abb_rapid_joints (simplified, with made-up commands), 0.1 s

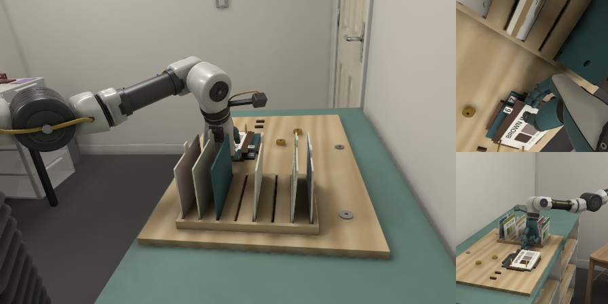R joints 74 -14 32 11 -84 143, 739 -13 59, 53 68 -51, -36 -36 -86, 13, tips 15 33 125, 24 60 126, 6 61 126, -10 40 66, -21 39 60. Torso joints 255. Base. Camera 478 -727 404, 29 86 -43, 93 -35 -9
MoveAbsJ [73.9,-13.7,32.1,10.6,-84.1,142.7], v10, fine, tool0;
g_MoveTo 12.5;
Set_thumb [15.3,33.0,124.7];
Set_index [23.5,59.9,125.6];
Set_middle [6.3,61.1,125.6];
Set_ring [-9.8,39.8,66.0];
Set_little [-21.1,38.8,59.6];
Set_torso [255.3];
Set_base [0.0,0.0,0.0];

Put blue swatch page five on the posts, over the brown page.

MoveAbsJ [72.7,-13.6,38.5,11.0,-88.4,143.9], v300, fine, tool0;
g_MoveTo 12.2;
Set_thumb [15.4,32.8,124.7];
Set_middle [6.3,60.8,125.5];
Set_ring [-9.9,40.0,65.5];
Set_little [-20.8,38.7,59.5];
Set_base [0.0,-0.1,0.0];
